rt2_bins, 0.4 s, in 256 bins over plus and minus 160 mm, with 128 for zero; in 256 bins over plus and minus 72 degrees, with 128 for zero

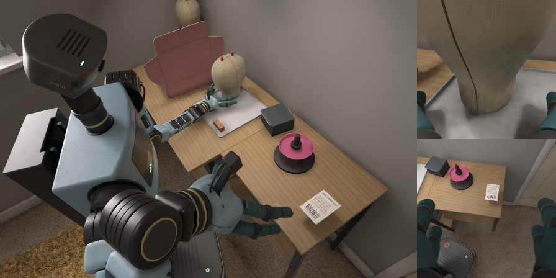R 341 -262 529, 65 36 -67, 48 -88 -1, 112, tips 19 -66 131, 19 66 131, -19 66 131, -19 -66 131. L 444 569 53, 83 55 -5, 55 -83 -1, 112, tips 19 81 122, 19 -81 122, -19 -81 122, -19 81 122. Base. Camera 289 -459 934, 1 64 -77, 97 -19 -14

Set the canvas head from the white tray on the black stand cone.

0 128 128 128 128 128 128 0 128 128 128 128 128 128 128 128 128 128 128 128 143 139 128 128 128 128 0 128 128 128 128 128 128 128 128 128 128 128 128 128 128 128
